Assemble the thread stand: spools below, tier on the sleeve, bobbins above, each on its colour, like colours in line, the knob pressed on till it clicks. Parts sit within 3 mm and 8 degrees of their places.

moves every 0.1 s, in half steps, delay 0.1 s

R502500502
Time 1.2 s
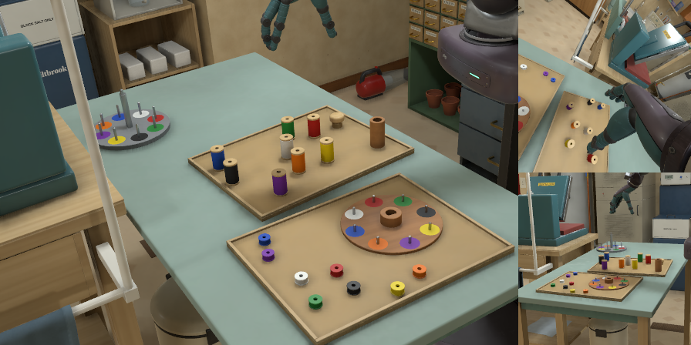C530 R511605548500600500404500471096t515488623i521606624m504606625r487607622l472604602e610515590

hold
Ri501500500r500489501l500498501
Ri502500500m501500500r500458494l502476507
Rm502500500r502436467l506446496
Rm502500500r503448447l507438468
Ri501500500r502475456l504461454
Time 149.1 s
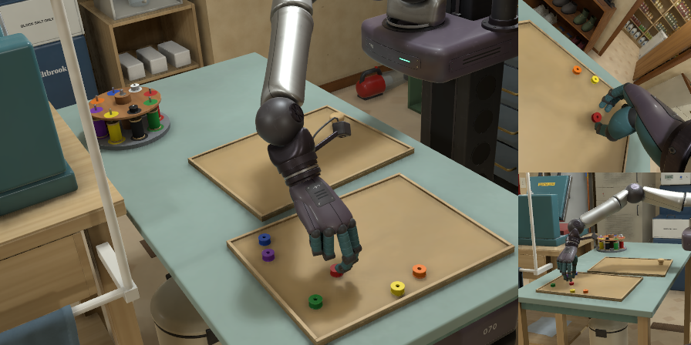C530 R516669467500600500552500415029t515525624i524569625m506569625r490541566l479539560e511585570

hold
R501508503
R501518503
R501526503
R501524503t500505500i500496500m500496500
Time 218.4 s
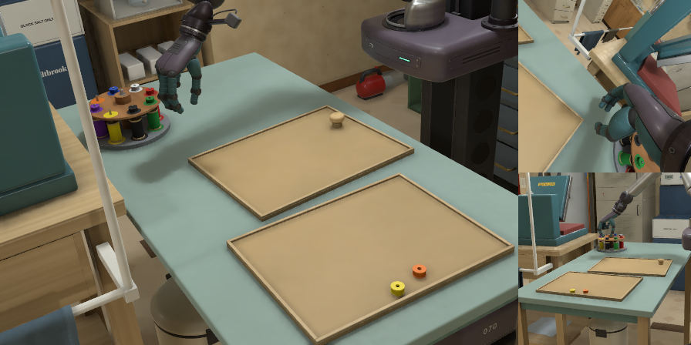C530 R452645570500600500429500430029t515525624i524569625m507569625r490540566l479539560e522535632

R603498387500496500500
R603498387
R602498389500498500500
R603498387500498500500
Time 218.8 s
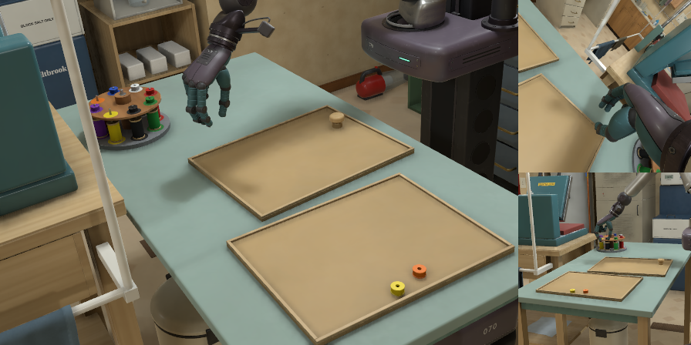C530 R468645552500600500430500429029t515525624i524569625m507569625r490540566l479539560e530529616

R605498388500496500500
R605498388
R605498388500496500500
R603498387
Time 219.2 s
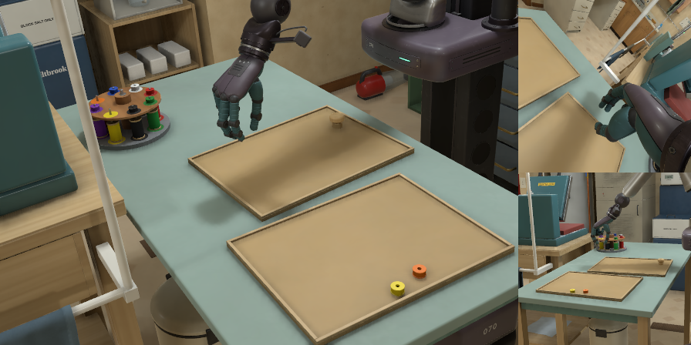C530 R484645534500600500431500427029t515525624i524569625m507569625r490540566l479539560e542527598

R603498387500496500500
R605498388
R605498388500496500500
R605498386
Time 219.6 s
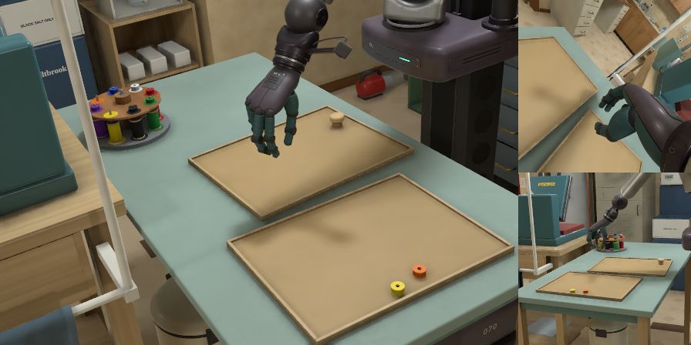C530 R501645516500600500432500426029t515525624i524569625m507569625r490540566l479539560e557528583

R605498386500496500500
R605496386
R605498388
R604498390499496502500
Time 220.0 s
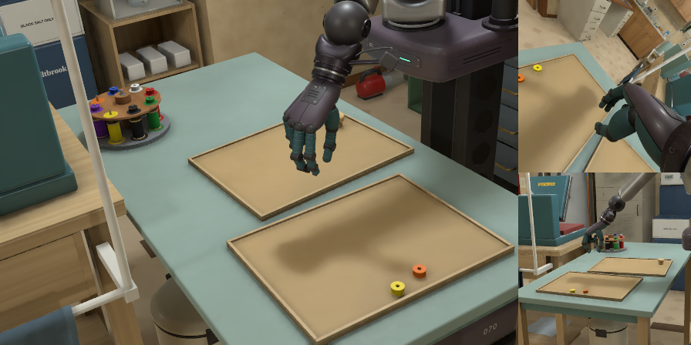C530 R517645497500600500433500425029t515525624i524569625m507569625r490540566l479539560e573533571

R604498390
R602500389
R602512389498496499500
R599528392
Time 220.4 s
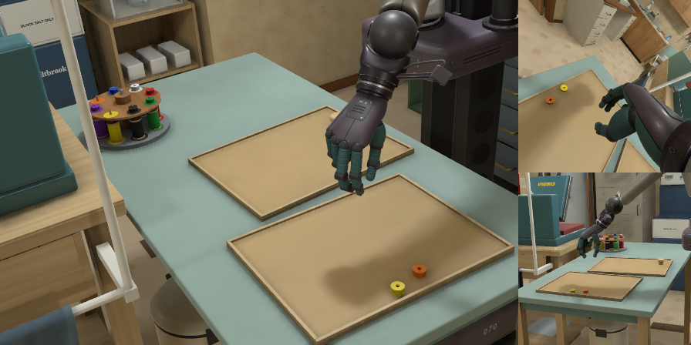C530 R531645481500600500434500425029t515525624i524569625m507569625r490540566l479539560e584539565

R589556406
R576582420500498500500
R556598442
R538602463
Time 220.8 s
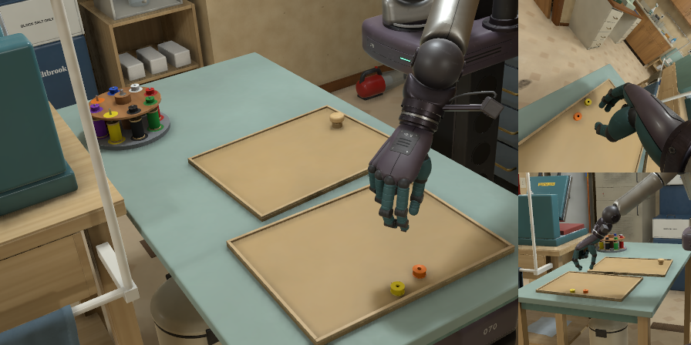C530 R545654465500600500436500424029t515525624i524569625m507569625r490540566l479539560e593551556

R519586484
R508566495
R503538499
hold
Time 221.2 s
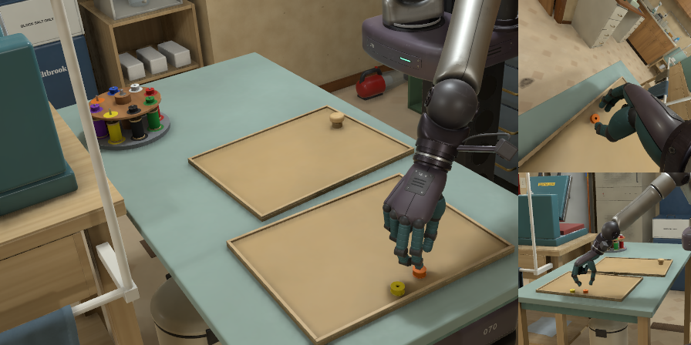C530 R549669462500600501436500423029t515525624i524569625m507569625r490540566l479539560e596564549

hold
hold
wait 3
R498500506
hold
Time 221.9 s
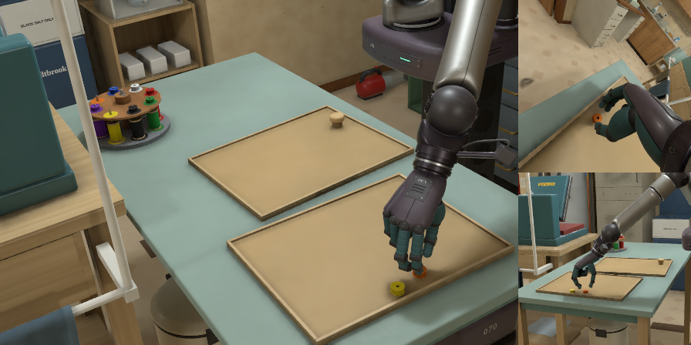C530 R549670462500600500436500423029t515525624i524569625m507569625r490540566l479539560e596564548

hold
R500498504
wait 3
R501506503
R501516503
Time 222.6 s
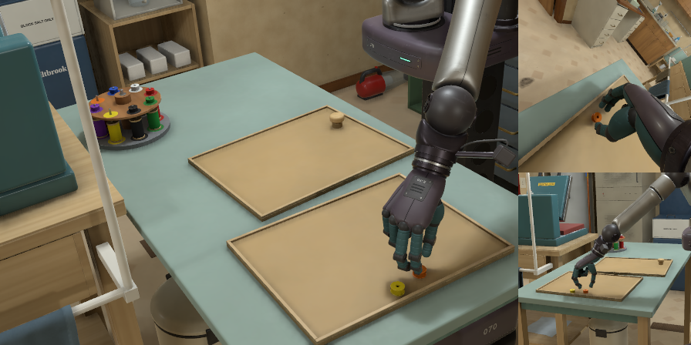C530 R549670462500600500436500423029t515525624i524569625m507569625r490540566l479539560e596564548

R501524503
R501522503t500505500i500496500m500496500
R501516503t500509500
R501510503t500503500i500496500m500496500
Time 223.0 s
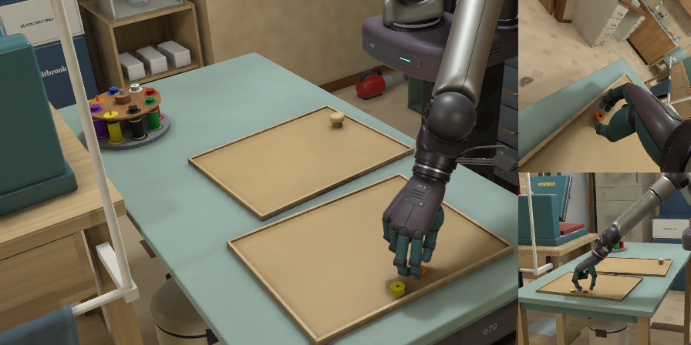C530 R549673462500600500436500423025t515527624i524567625m507567625r490540566l479539560e596567547

Rt500503500i500496500m500496500
Rt500502500i500496500m500496500
Ri500496500
Rt500501500i499500500m499500500
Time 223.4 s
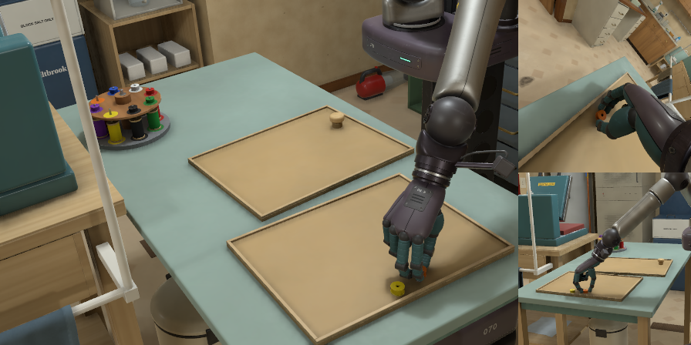C530 R549675462500600500436500423017t515530624i524563625m507562625r490540566l479539560e596567547

Rt501505498i499498499m499498499r500501499l500500499
Rt501510497i499496498m499496498r500500497l501500497
Rt501511497i499494498m500495498
Rm500494498r500500497
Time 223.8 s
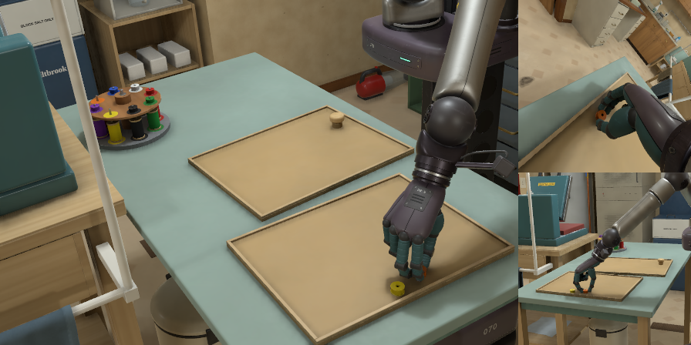C530 R549675462500600500436500423016t515532624i524562625m506562625r490540565l479539559e596567547

R501484503m500495498r500500497l501500497
R501460503t500510497r500500497
R495424507500502500500r500500497
R487392517500504500500r500500497l500500498
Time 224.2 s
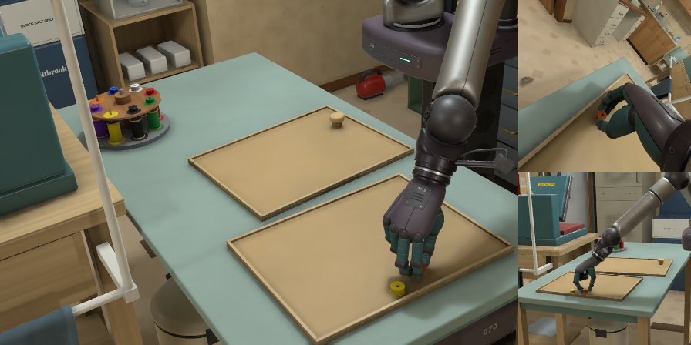C530 R549672462500600500436500423015t515532624i524562625m506561625r491540561l480539555e596564548

R471374532500506500500
R452378552500506500500
R432398572500506500500r499501498l500501498
R413428589500506500500
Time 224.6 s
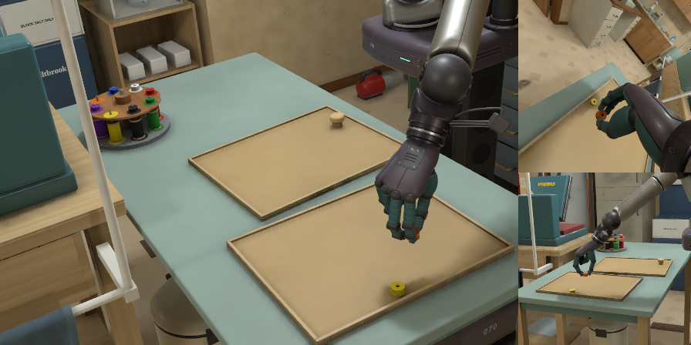C530 R545655466500600500434500425015t515532624i524562625m506561625r491540558l479539553e595554554

R402456600500506500500
R398478605500506500500
R397490608500506500500t500510497r500502499l500501499
R394496610500506500500
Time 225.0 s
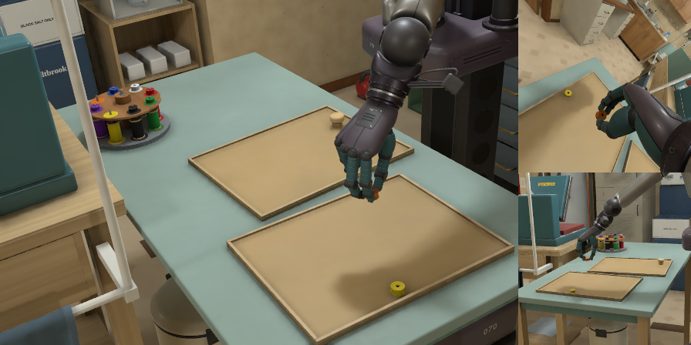C530 R528646483500600500431500428015t515532624i524562625m506561625r490541557l479540552e583539564

R394498610500506500500
R394498610500506500500
R394498610500506500500
R396498610500506500500
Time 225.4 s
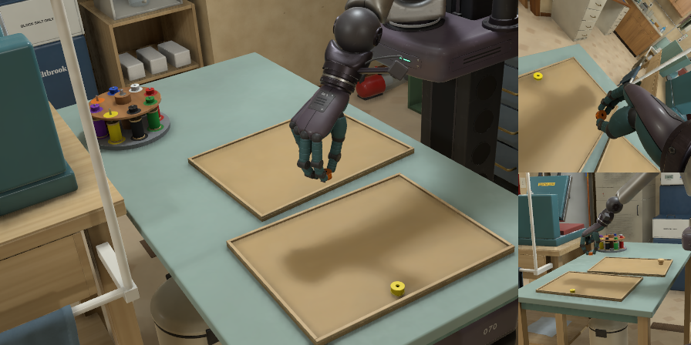C530 R513646498500600500429500430014t515532624i524562625m506561625r490542556l478541551e573535570

R394498610500508500500
R396498610
R394496610500508500500
R394496610500506500500
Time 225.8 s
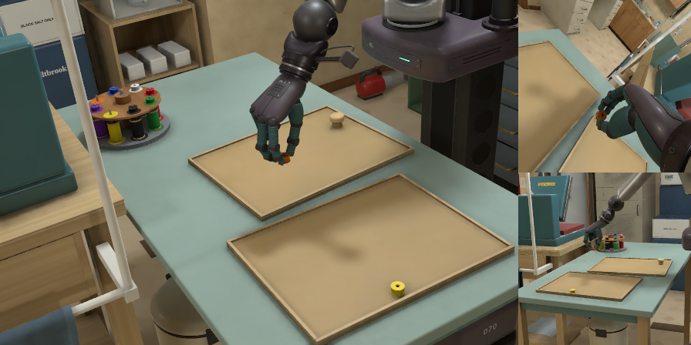C530 R496646515500600500426500432014t515532624i524562625m506561625r490542556l478541551e558530579

R394498610500506500500
R394498610500506500500
R394498610500506500500
R394498610500508500500
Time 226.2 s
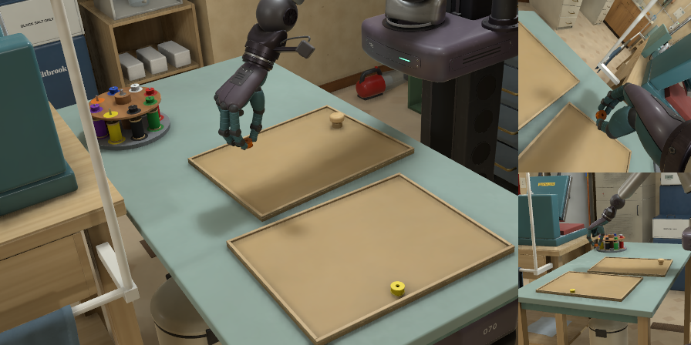C530 R477646534500600500424500435014t515532624i524562625m506561625r490542556l478541551e540529595

R394498610
R393498611499508502500
R392498611
R393498611499506502500
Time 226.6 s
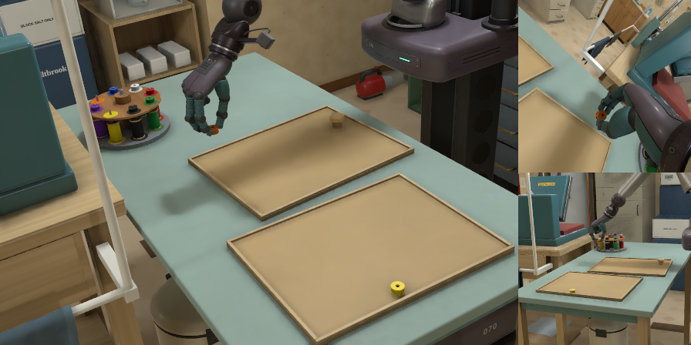C530 R462646549500600500422500438014t515532624i524562625m506561625r490542556l478541551e531531606

R394498610500506500500
R394498610500508500500
R395498608
R395498608500506500500
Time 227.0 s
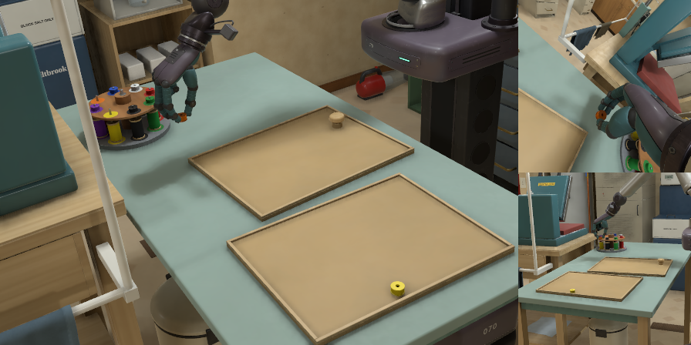C530 R442645568500600500419500441014t514532624i524562625m506561625r490542556l478541551e519537623

R394498610499506502500
R394498610499508502500
R394500610499508502500
R397500608500508500500
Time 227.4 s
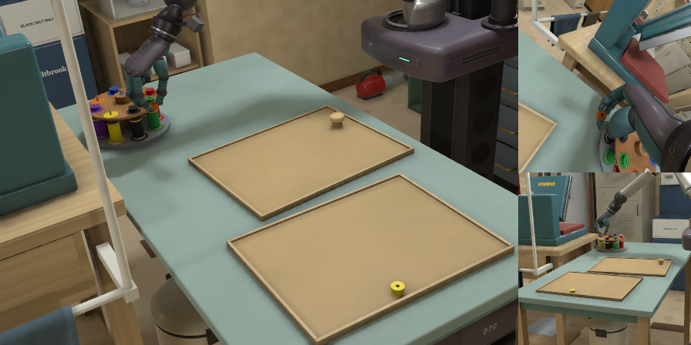C530 R425645586500600500417500444014t514532624i524562625m506561625r490542556l478541551e512544634

R397500608500506500500
R397498608500506500500
R396498606499506502500
R396500606499506502500
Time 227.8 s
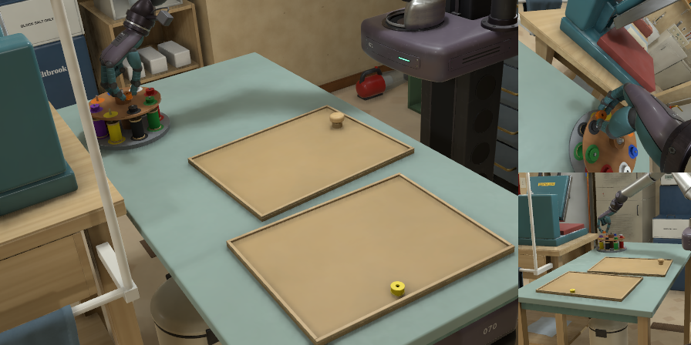C530 R408646603500600500415500447014t514532624i524562625m506561625r490542556l478541551e505556641

R402508600499506502500
R411514593
R431522574500504500500
R453526551
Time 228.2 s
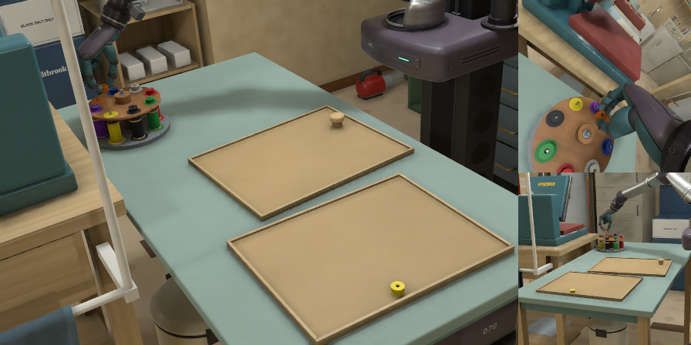C530 R393647617500600500414500449014t514532624i524562625m506561625r490542556l478541551e499567644

R474524529
R489514513t499506498i500496499m500497499r500501500
R496506505
hold
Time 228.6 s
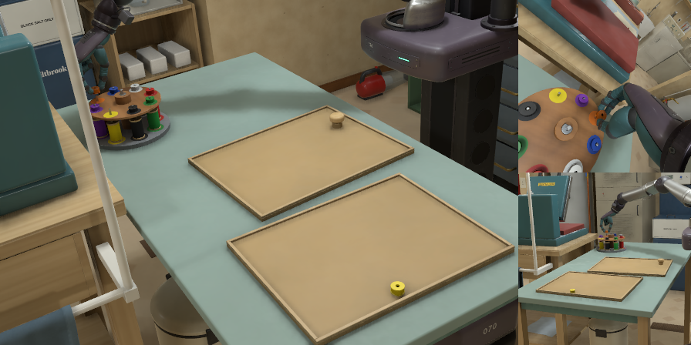C530 R387651624500600500413500450015t514532623i524562625m506562625r490543556l478541551e495579644

Rt501506499
hold
hold
Rt501508498
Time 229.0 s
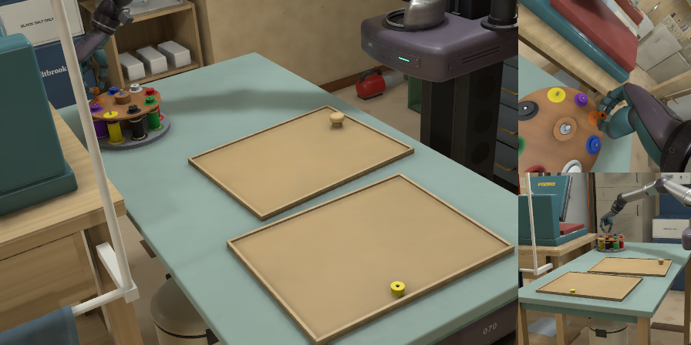C530 R386651624500600500413500450015t513532624i524561625m506562625r490543556l478541551e495579644

R505496498m500495499
Rt502509497i499496499
R505496498m500495498
Rt502509498
